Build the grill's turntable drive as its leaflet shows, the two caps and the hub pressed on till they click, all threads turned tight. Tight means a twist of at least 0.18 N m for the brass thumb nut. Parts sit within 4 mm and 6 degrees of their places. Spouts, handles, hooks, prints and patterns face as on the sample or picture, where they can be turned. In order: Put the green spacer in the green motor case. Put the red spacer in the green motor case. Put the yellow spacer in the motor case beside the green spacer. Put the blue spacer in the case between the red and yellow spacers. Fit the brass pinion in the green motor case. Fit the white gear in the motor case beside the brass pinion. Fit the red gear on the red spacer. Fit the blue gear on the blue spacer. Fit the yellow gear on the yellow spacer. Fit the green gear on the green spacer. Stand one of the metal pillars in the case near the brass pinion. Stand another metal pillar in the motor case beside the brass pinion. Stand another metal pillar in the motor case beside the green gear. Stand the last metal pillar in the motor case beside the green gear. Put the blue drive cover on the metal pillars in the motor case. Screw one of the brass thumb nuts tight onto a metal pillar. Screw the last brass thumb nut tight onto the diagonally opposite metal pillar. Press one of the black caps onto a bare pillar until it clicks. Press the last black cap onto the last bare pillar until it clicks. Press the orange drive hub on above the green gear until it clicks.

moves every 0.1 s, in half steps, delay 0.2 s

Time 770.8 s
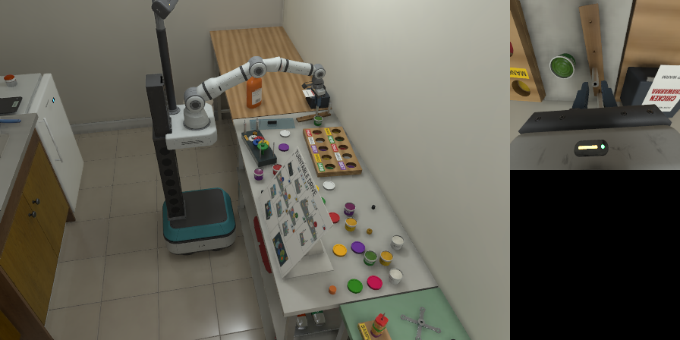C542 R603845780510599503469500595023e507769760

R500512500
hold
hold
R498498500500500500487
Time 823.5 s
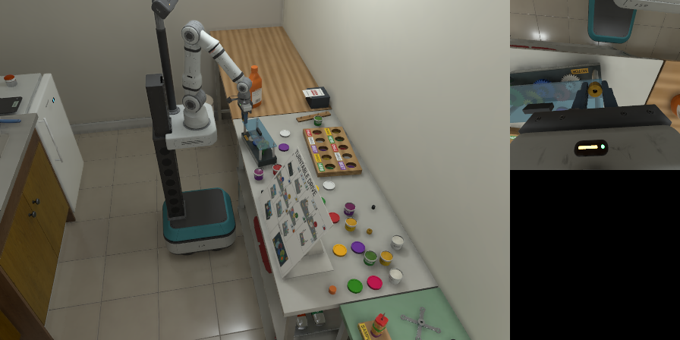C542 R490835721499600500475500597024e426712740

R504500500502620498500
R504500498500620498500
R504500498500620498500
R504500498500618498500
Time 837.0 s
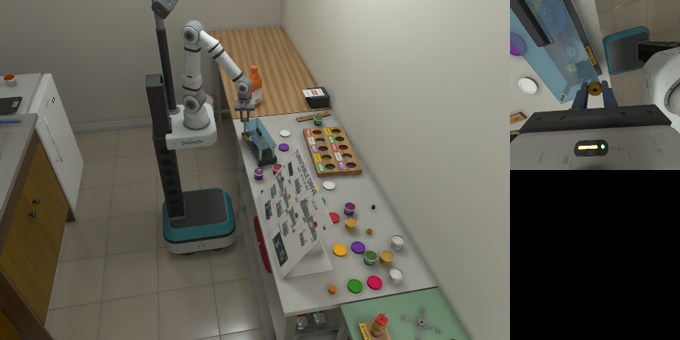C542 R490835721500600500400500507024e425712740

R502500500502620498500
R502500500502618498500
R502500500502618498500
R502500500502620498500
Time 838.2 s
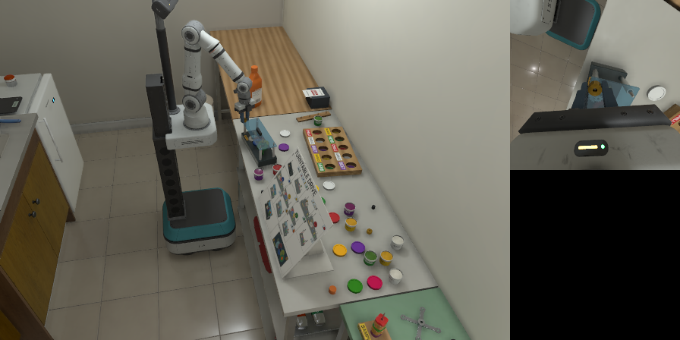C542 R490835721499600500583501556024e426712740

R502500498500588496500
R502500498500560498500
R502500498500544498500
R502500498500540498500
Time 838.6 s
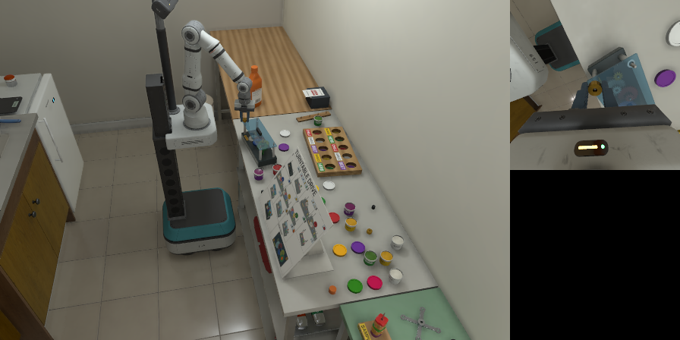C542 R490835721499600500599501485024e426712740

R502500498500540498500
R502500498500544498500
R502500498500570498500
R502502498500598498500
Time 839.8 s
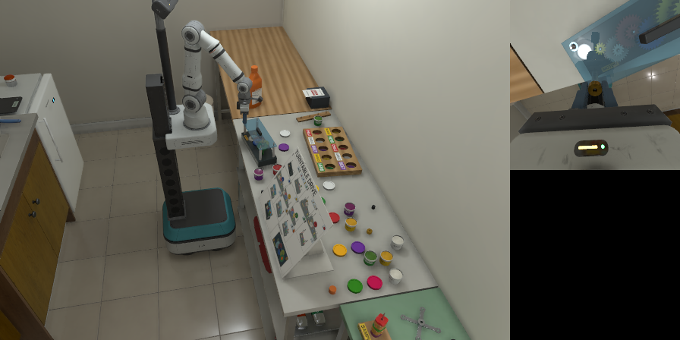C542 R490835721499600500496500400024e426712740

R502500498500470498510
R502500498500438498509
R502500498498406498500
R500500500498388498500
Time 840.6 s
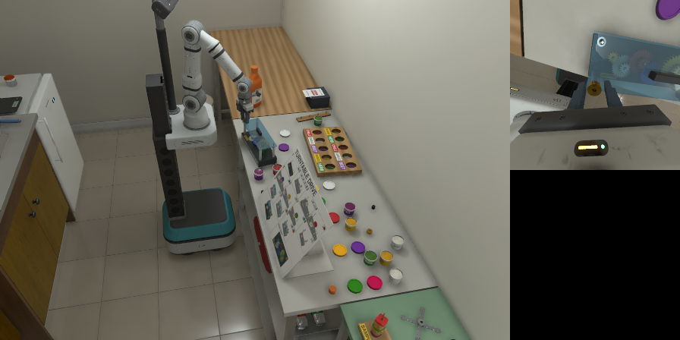C542 R490835721500600500566500425034e425712740

R500500500498376500500
R500500500500376500500
R500500500500376500500
R500498500498376500500
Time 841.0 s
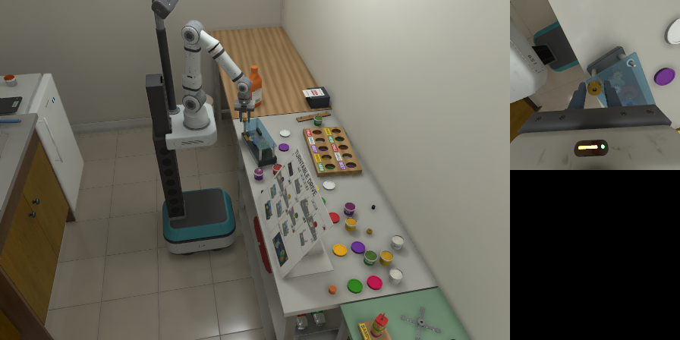C542 R490835721500600500600500500033e425712740

R500498500498376500500
R500500500498376500500
R500500500498378500500
R500500500498380500500
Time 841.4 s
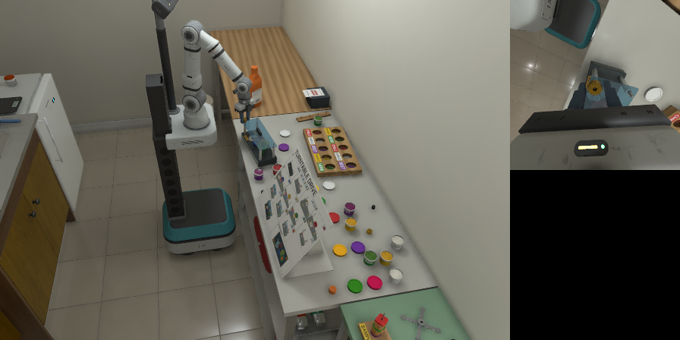C542 R490835721500600500566500575033e425712740

R500500500500396502500
R500500500500418502500
R500500500500452500500
hold
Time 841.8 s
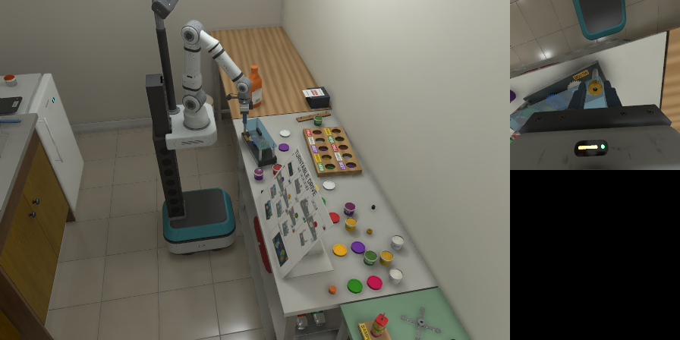C542 R490835721500600500492500600033e425712740

hold
hold
hold
R500500500500524500487
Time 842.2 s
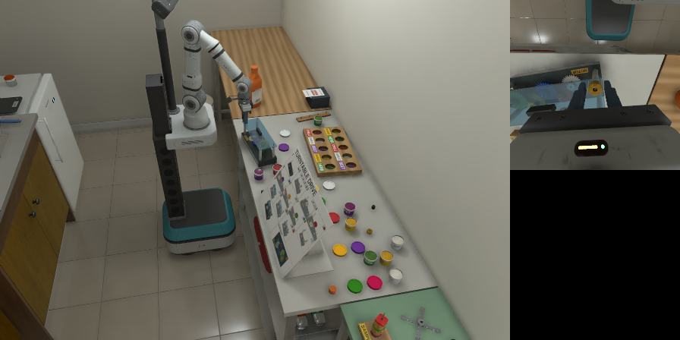C542 R490835721500600500471500596033e425712740

R500500500500552500500
R500500500500582500500
R500500500500598500500
R500500498502608500500
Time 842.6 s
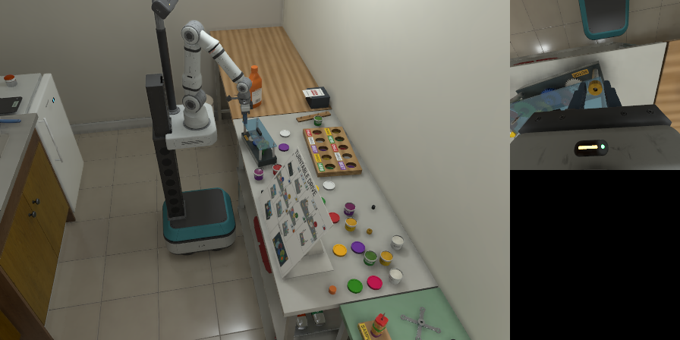C542 R490835721500600500493500600028e425712740

R500500500502610500500
R500500500502610500500
R500500500502610500500
R500500500502610500500
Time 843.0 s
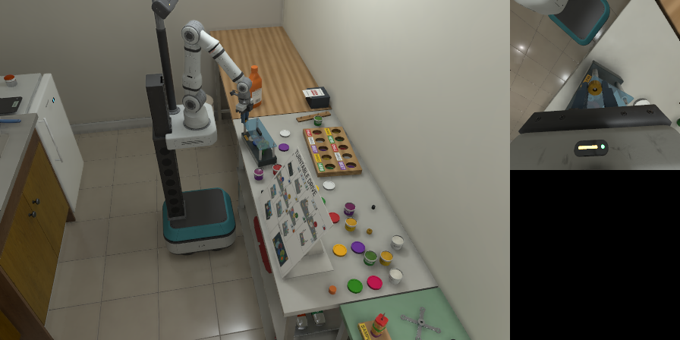C542 R490835721500600500562500578024e425712740

R500500500502610498500
R500500500502610498500
R502500500502610498500
R502500500502610498500
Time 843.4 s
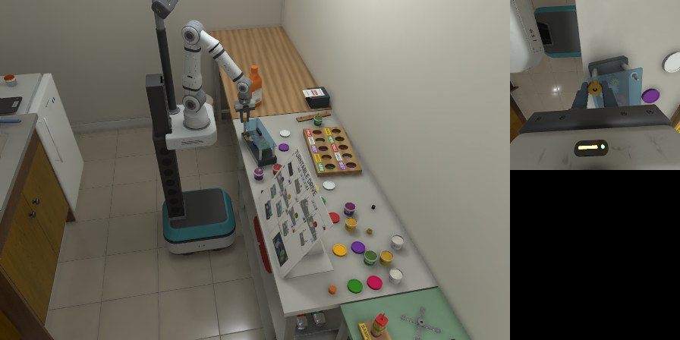C542 R490835721499600499599501514024e426712740

R502500500502606498500
R502500500502584498500
R500500500500496500500
hold
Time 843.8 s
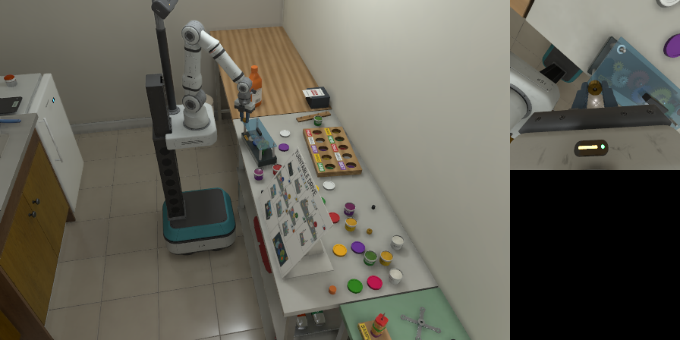C542 R490835721499600499583501445024e426712740

hold
hold
hold
R500500500500512500500
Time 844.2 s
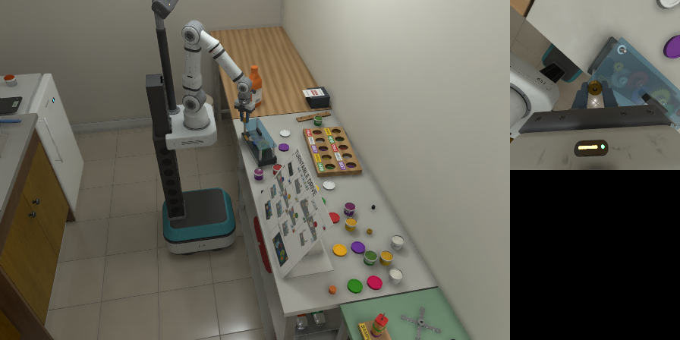C542 R490835721499600500588501453024e426712740

R500500500500524498500
R500500500500532498500
R500500500500532498500
R500500500500534498500
R500500500500532498500
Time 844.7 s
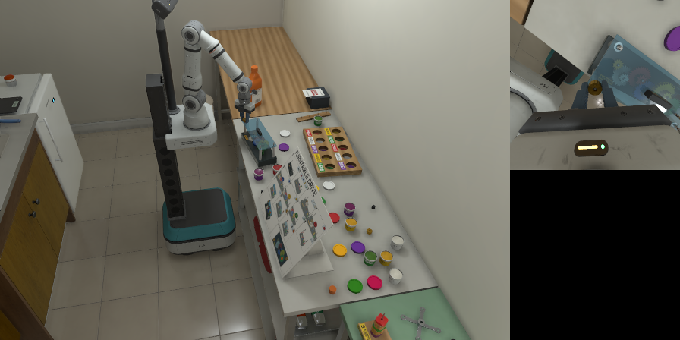C542 R490835721499600500582501442024e426712740

R500500500500524500500
hold
hold
hold
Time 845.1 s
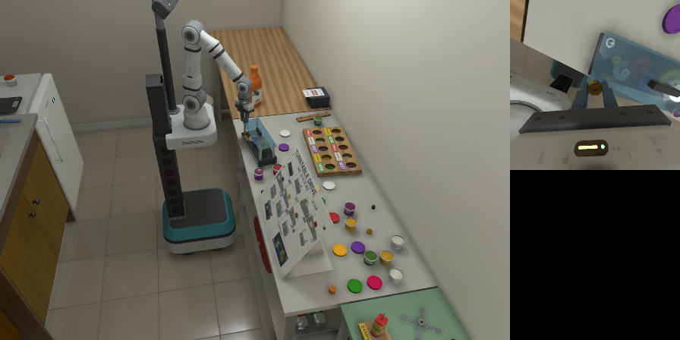C542 R490835721499600500570500428024e426712740

R502500500500502500510
R502500500500502498509
hold
R500500500500502500500
hold
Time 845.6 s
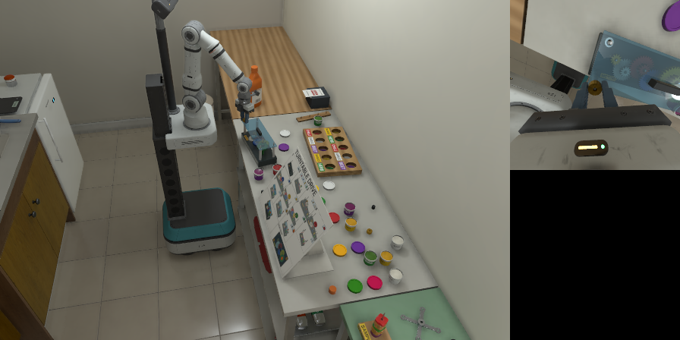C542 R490835721499600500569500427027e426712740

hold
R500492500
R500476500
R500458500498488500503
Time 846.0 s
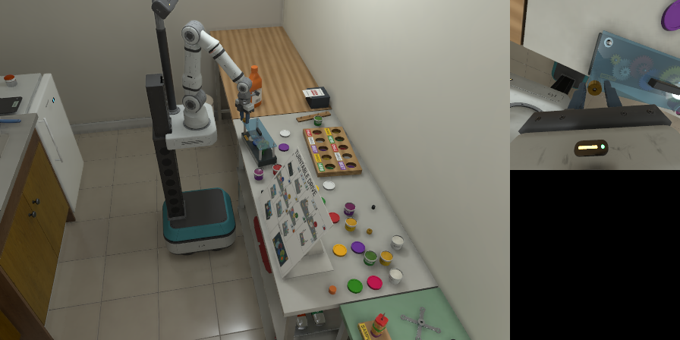C542 R490835721499600500568500427033e426712740

R500446500498472502500
R500436500496456502500
R502424498494444503500
R504416498492438503500
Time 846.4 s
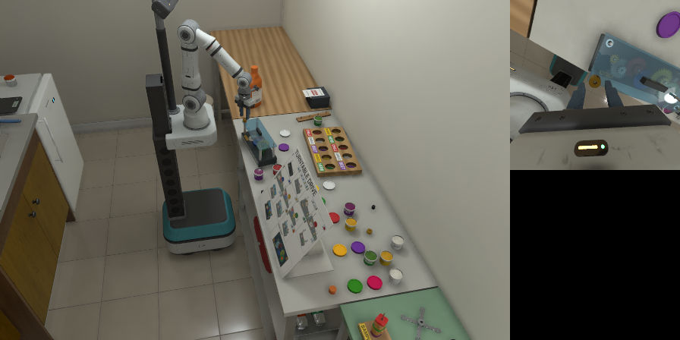C542 R490827721499600499576500436036e420712741

R508414499492436505500
R512416501492436505500
R516416500494436503500
R520416500494436501500
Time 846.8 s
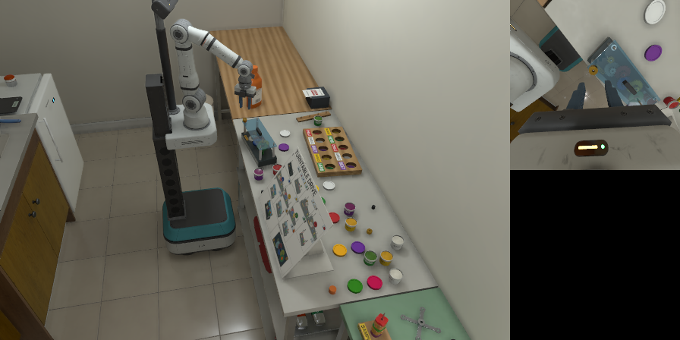C542 R491810721498600493596500473036e411712744

R524418500492436499500
R530420501492436499500
R534422502492436499500
R543424504494436499500
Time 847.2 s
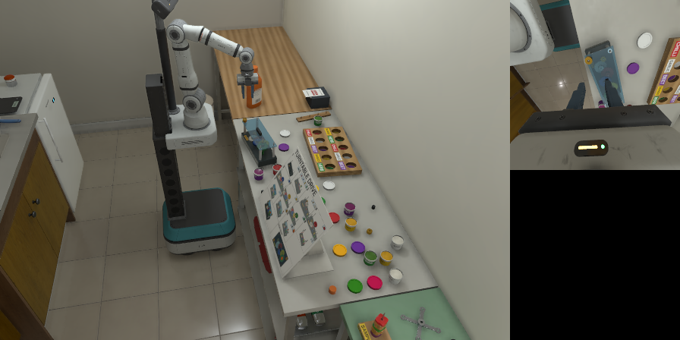C542 R496794721502599488598500517036e406712744

R551430505494436497500
R561440506494436497500
R569450507494436497500
R573466507496440496500
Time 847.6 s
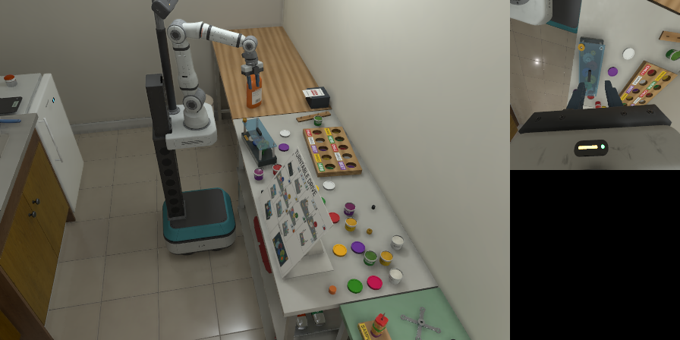C542 R505779721510599487581500558036e406712744

R569484507495446494500
R553502507497458494500
R531510505498472496500
R514512501500486498500
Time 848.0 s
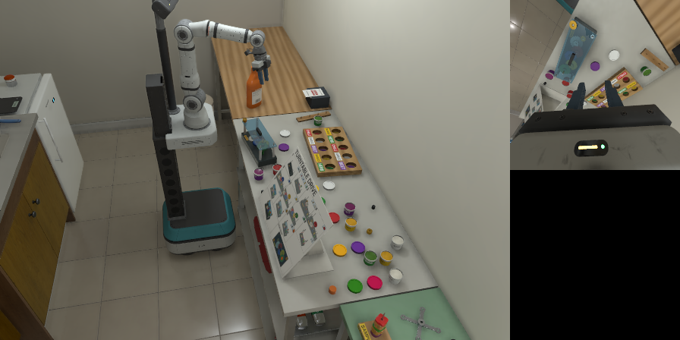C542 R518773723517598489552501585036e415712742

hold
R500502500
hold
hold
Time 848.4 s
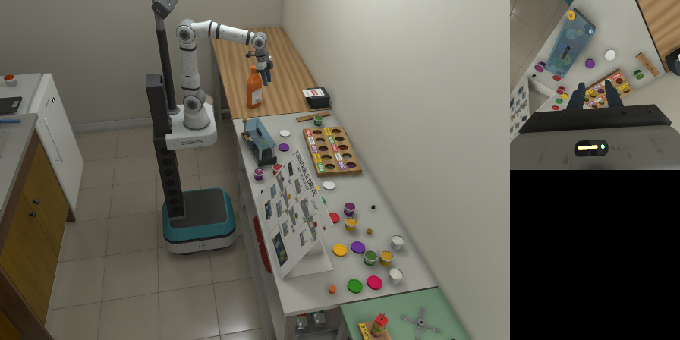C542 R521775723519598491544500590036e418712742

hold
B498500503
B495500508
B490500515
B486500524
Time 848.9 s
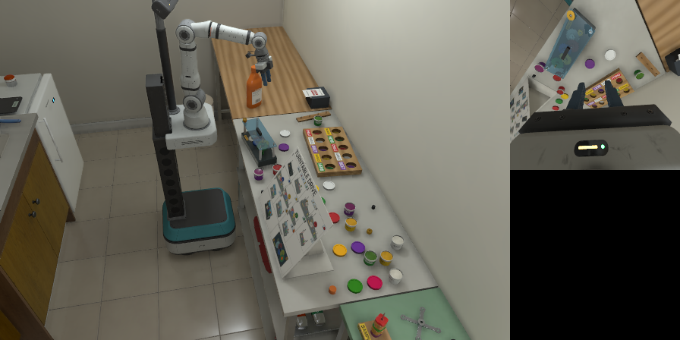C542 R521775723519598491544500590036e417712742

R496498500 B482500533
R498498502500498500500 B479500541
R500500502 B474499549
B470499557
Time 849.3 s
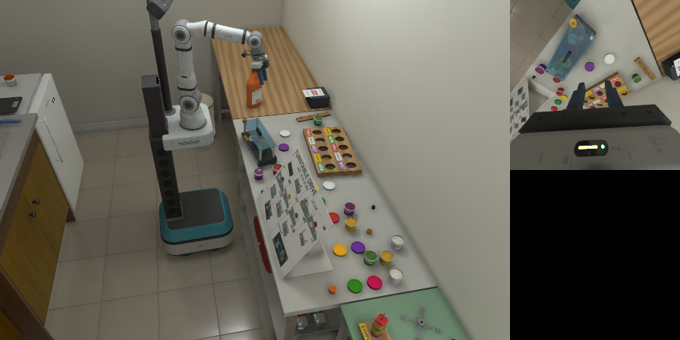C542 R515775727520598491541500591036e412712741

B466499565
R500500502 B463499574
B460497582
B457497590
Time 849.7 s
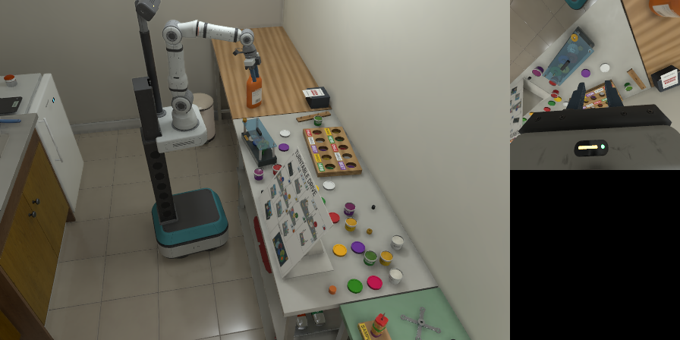C542 R504775735520598494530500595036e401712739

B455496597
R500500502 B451495604
B448493611
B446494612
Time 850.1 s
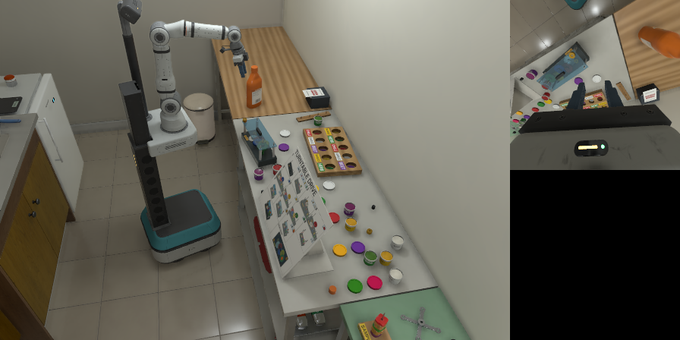C542 R487775747521598497515500599036e385712734

R500500500 B444494615
B442491620
B439489621
B440492617
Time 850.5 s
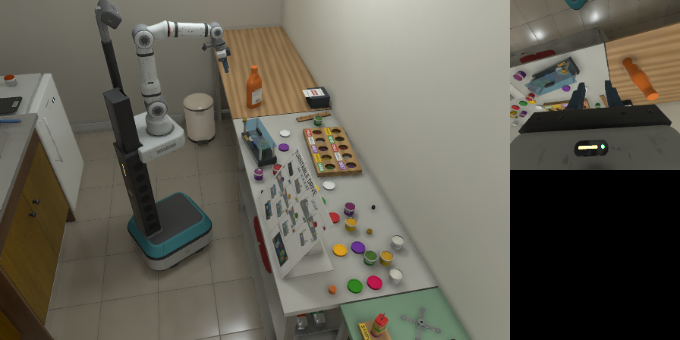C542 R462775760521598501492500600036e365712724

B440492620
B435486617
B435488610
B437495601
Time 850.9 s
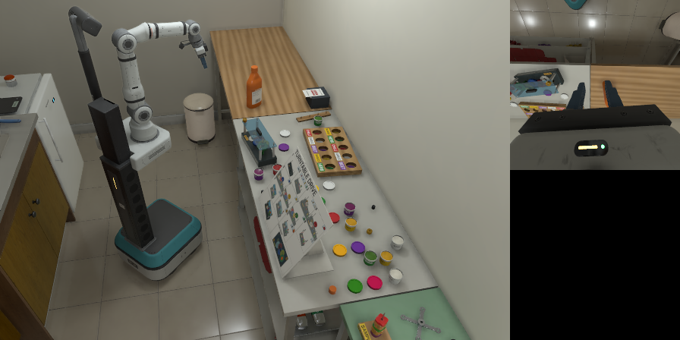C542 R428776771520598507465501594036e346712709

B436491605
B434486598
B438493589
B440496589
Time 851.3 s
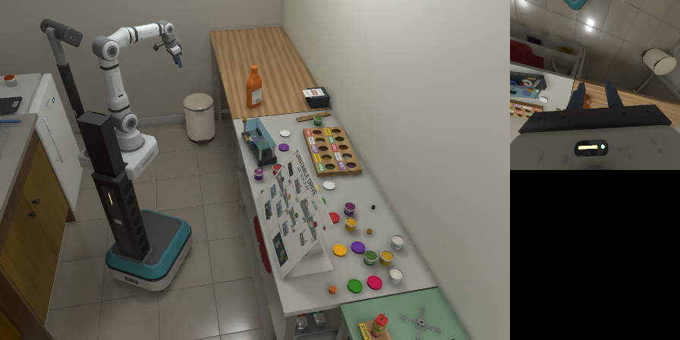C542 R393775769518598512440501580036e331712687

B440491587
B441490583
B446496576
R486504515 B447494581
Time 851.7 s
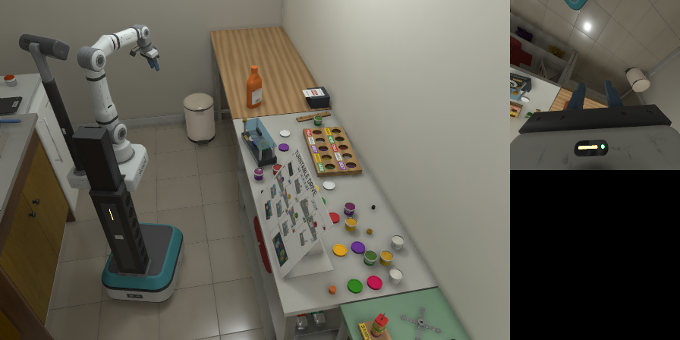C542 R364775756514598516423500564036e323712663

B447489572
B451493568
B455496566
B456492564
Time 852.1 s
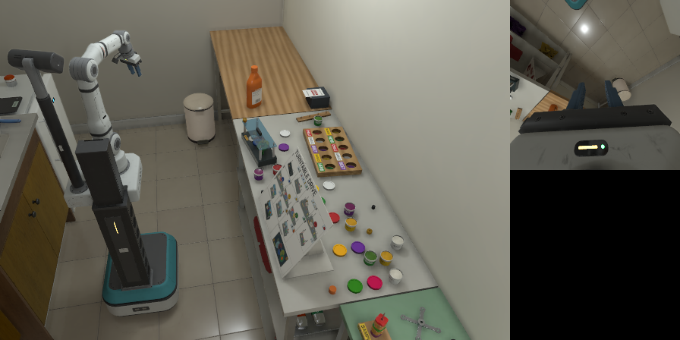C542 R343774739510598519411500546036e320712640

B459490557
B464494551
B467494550
B468491539
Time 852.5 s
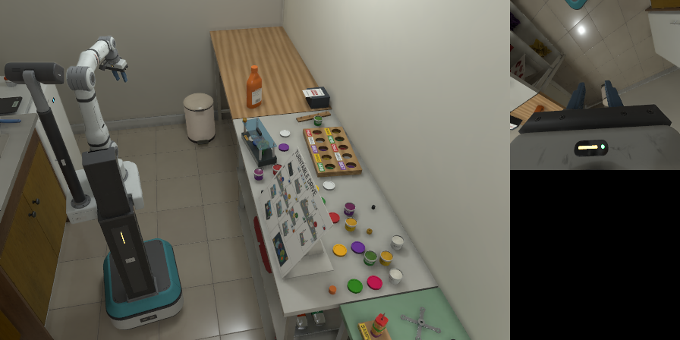C542 R325774724505598521404499528036e321712622

R519498496 B472492534
B477494529
B480493526
R500500502 B484492519
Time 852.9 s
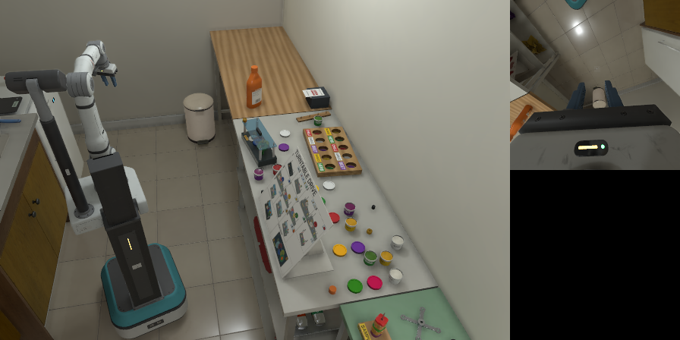C542 R314775712503598521401500516036e324712609

B488493516
B492493513
R493502503
hold
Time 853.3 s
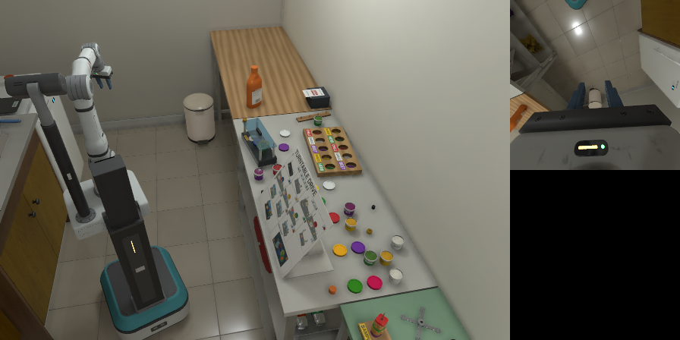C542 R310775706502598521401500512036e326712603

hold
hold
hold
hold
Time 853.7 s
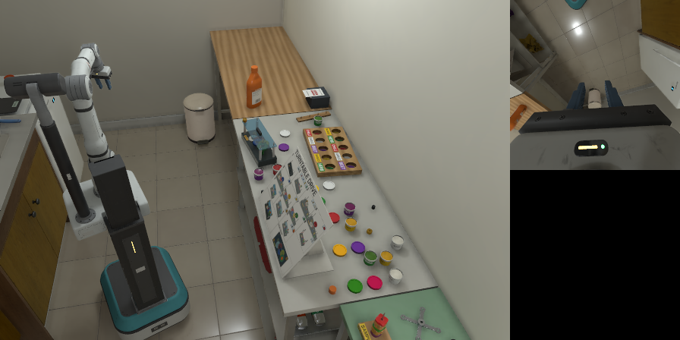C542 R310775706502598521401500512036e326712602

hold
hold
hold
hold
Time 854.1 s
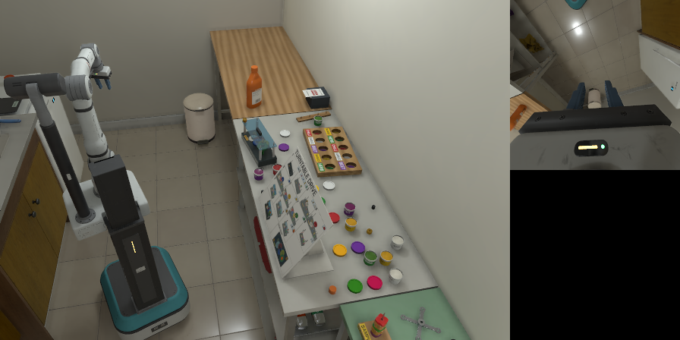C542 R310775706502598521401500511036e326712602

hold
B499500499
B496500497
B490500493
B483500488
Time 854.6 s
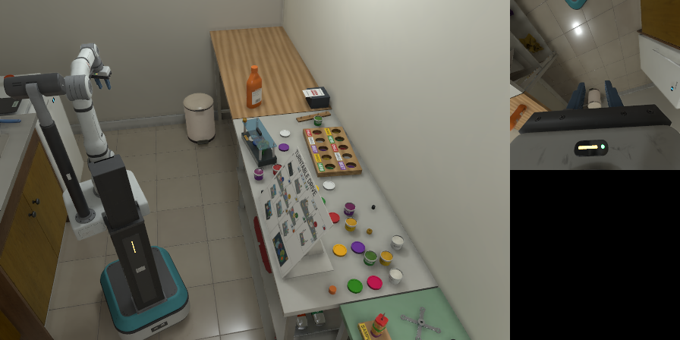C542 R310775706502598521401500511036e326712602

B478500482
B473501474
R502500500 B469502465
B465502459
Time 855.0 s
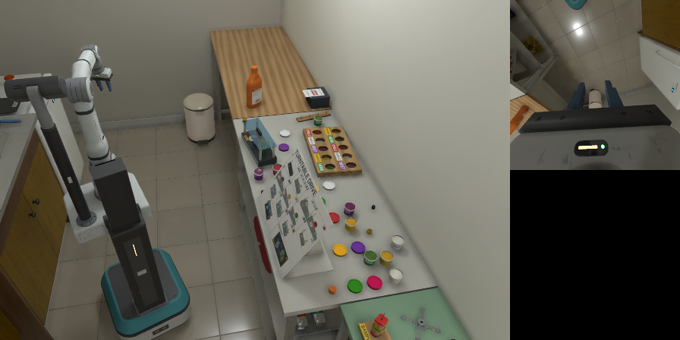C542 R313775701503598521401500512036e329712598

B460503454
B456503450
B452504446
B449504445
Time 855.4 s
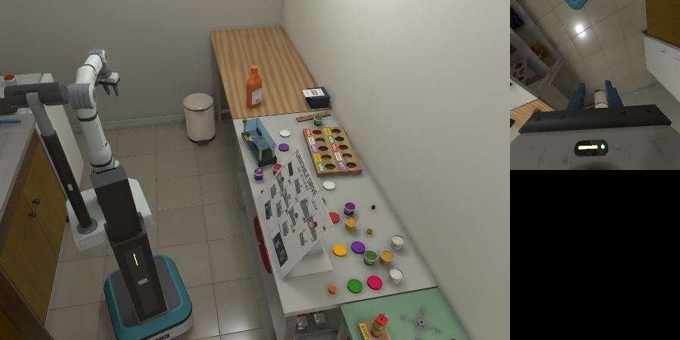C542 R327775689504598521402500518036e335712586

B446505442
B444506440
B442506439
B440507441
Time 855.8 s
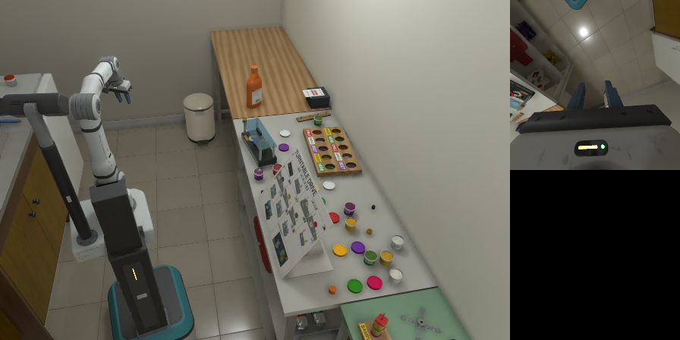C542 R346775671506598520404500527036e345712568

R500500500 B438507442
B438507444
B438507446
B438507447
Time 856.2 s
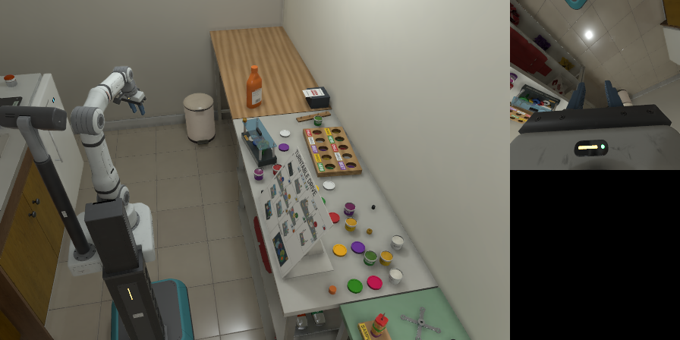C542 R369775647508598520408500539036e353712546

B438508451
B440507455
B442507458
B443507463
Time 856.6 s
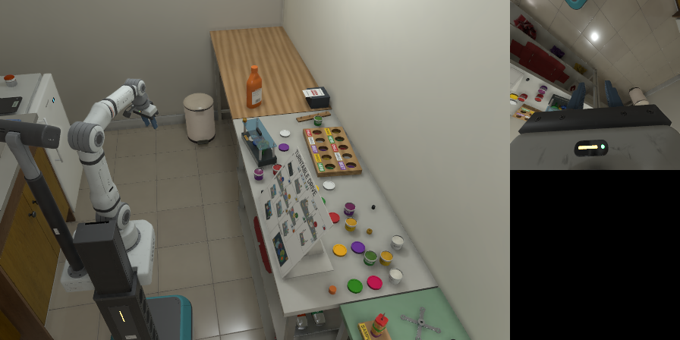C542 R389775620511598518414500551036e360712522

R498500500 B445507467
B449506470
B453506472
B456506476
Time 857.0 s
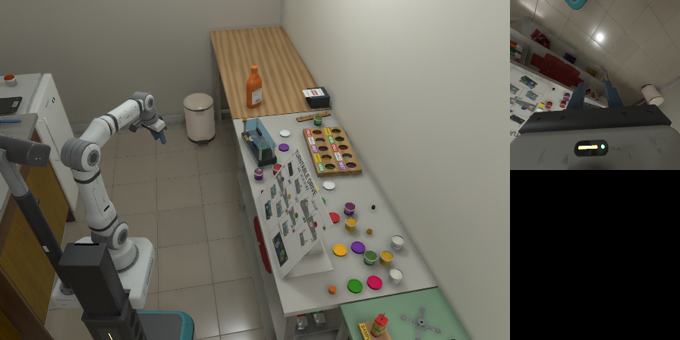C542 R403775593513598517421500561036e363712499

B459506478
B463506481
B468506483
R499502503 B472506488
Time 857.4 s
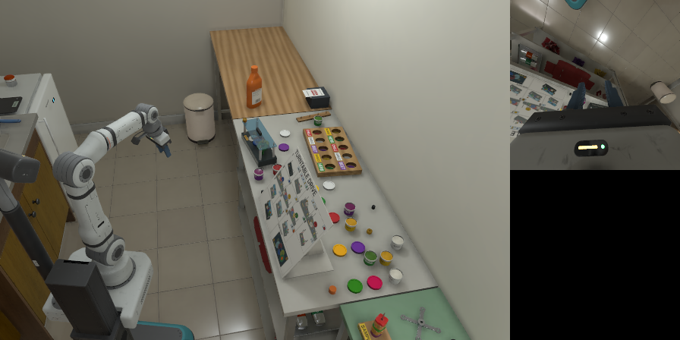C542 R411775573514598516426500567036e364712481

R496500502 B477506492
B482506495
B487506498
B492506499
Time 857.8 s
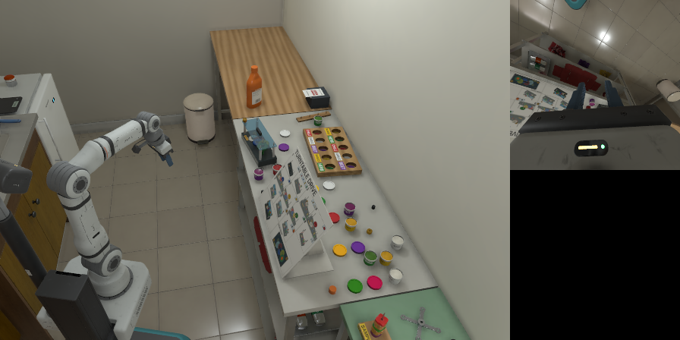C542 R415775560515598515429500571036e364712469

hold
hold
B500500500
B501500498
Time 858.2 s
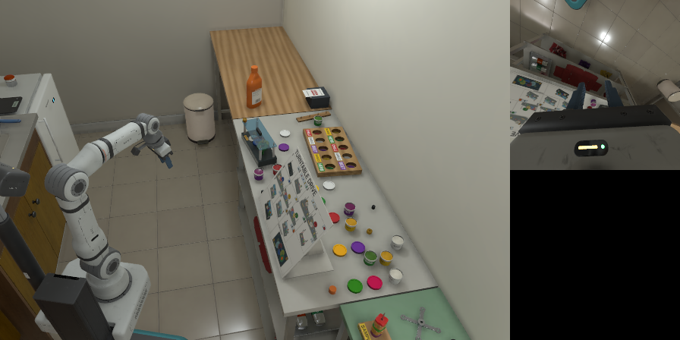C542 R415775558515598515429500571036e363712466

B504500493
B509500486
B514500475
B520499462
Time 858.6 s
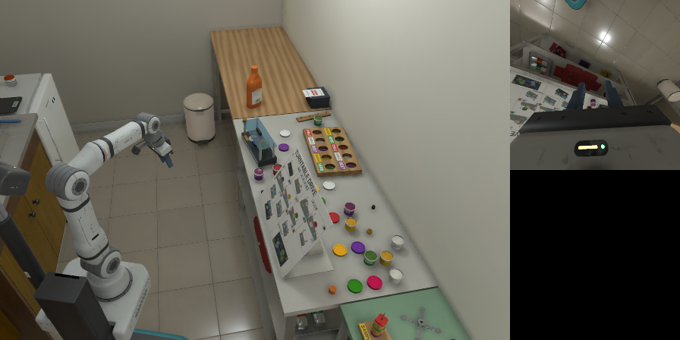C542 R415775559515598515429500571036e363712467

R503502501 B525499450
B530498440
R503500501 B535497429
B540496419
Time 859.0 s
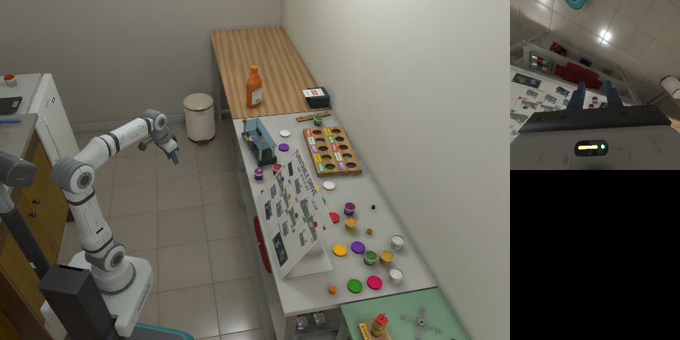C542 R422775565516598514433500574036e365712474

B544495412
B547494405
B550492400
R502500499 B554491397
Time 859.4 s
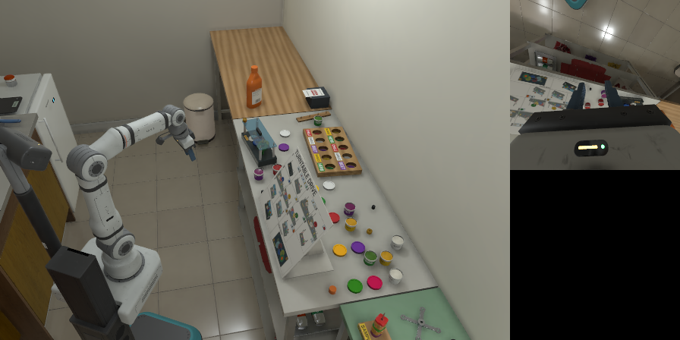C542 R440775571518598512444500583036e371712489

B556490395
B557490395
B558488395
B562484400
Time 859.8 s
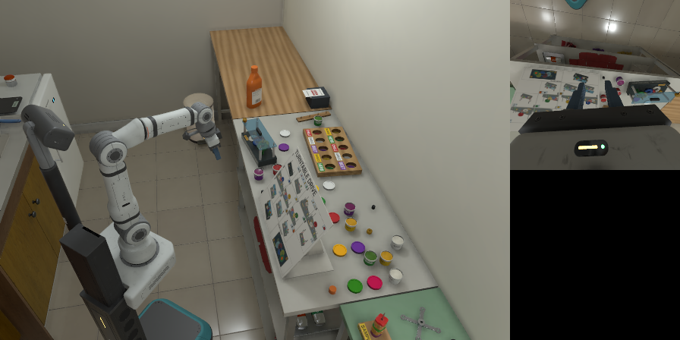C542 R468775573520598508463500593036e382712506

B560487407
B556490413
B557485422
B557482431
